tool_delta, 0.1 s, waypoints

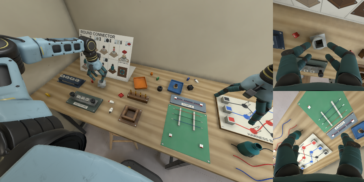R 377 335 212, 0 100 0, -46 0 89, 112, tips 19 -66 131, 19 66 131, -19 66 131, -19 -66 131. L -247 469 510, 0 100 -1, 99 0 -15, 41, tips 19 30 131, 19 -28 131, -19 -28 131, -19 28 131. Base. Camera 1356, 0 77 64, 100 0 0

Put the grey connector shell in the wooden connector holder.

R500499500499500499500 L503501541500501500505t500502500i500496501m500496501r500504501 B500500500
